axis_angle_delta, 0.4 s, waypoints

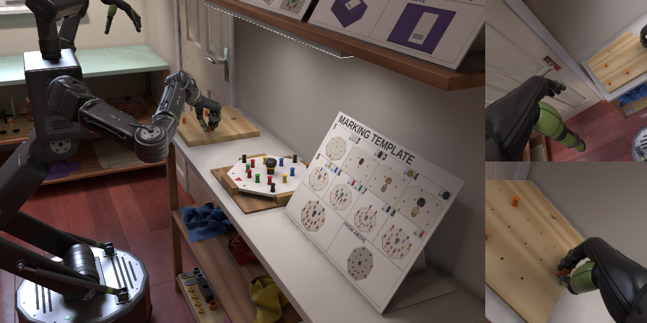R 494 -183 53, 8 2 -100, 96 25 8, 4, tips 15 36 124, 24 54 126, 6 55 125, -10 40 63, -21 39 57. L 288 175 343, 0 0 -100, -100 0 0, 96, tips 15 12 123, 21 -106 124, 4 -106 125, -13 -107 122, -28 -104 102. Base. Camera -25 -1737 685, 35 84 -42, 92 -38 0

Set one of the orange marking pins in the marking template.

right position: 0.8 -3.4 3.5; rotation: -0.14 0.08 -0.99 3.1; gripper: 0.0; thumb: 0.2 1.4 -0.5; index: -0.2 -0.8 -0.3; middle: -0.1 -0.7 -0.3; ring: 0.0 0.0 -0.4; little: 0.0 0.0 -0.3
left position: 0.0 0.1 0.0; rotation: 0.98 -0.21 -0.01 0.1
base: 0.0 0.0 0.0
